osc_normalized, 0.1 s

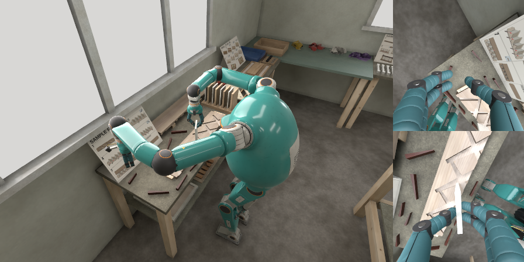R 358 24 219, -4 -3 -100, -88 -46 5, 4, tips 0 -10 145, 12 11 146, -12 11 146. L 466 474 251, -1 1 -100, 80 -60 -1, 22, tips 0 20 145, 12 -19 146, -12 -19 146. Base. Camera -194 910 1064, 40 -64 -65, -85 -52 -1

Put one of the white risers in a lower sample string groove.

[0.016, 0.079, -0.006, 0.002, -0.001, 0.031, 1.00, 0.000, 0.000, 0.000, 0.000, 0.000, 0.000, 0.000, 0.000, 0.000, 0.000, 0.000, 0.000, 0.000, 0.000, 0.000, 0.64, 0.000, 0.000, 0.000, 0.000, 0.000, 0.000, 0.000, 0.000, 0.000, 0.000, 0.000, 0.000]
